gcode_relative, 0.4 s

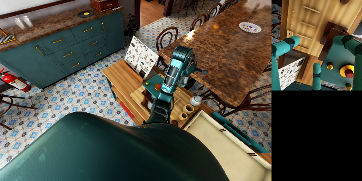R 564 62 389, 10 -4 -99, -91 39 -11, 76, tips 0 -47 153, 40 23 153, -40 23 153. Base. Head 38 59. Camera 84 42 891, 41 32 -85, 62 -79 0

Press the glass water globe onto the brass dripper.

G91 G1 X51.3 Y-79.2 Z-4.0 A1.5 B-1.5 C-14.1 S89.1
M100 (thumb) 0.0 -1.2 0.0
